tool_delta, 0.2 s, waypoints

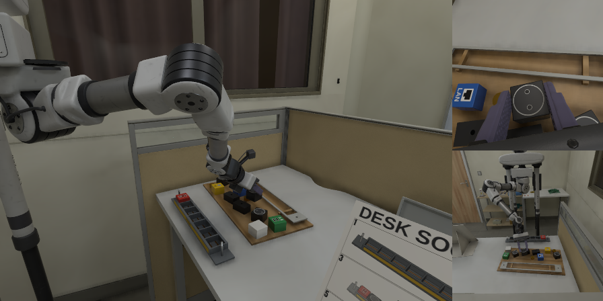R 96 394 806, 54 66 52, 69 1 -73, 41. Base. Camera 480, 0 29 96, 100 1 0

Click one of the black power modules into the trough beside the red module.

R481464469523500479490 B500500500
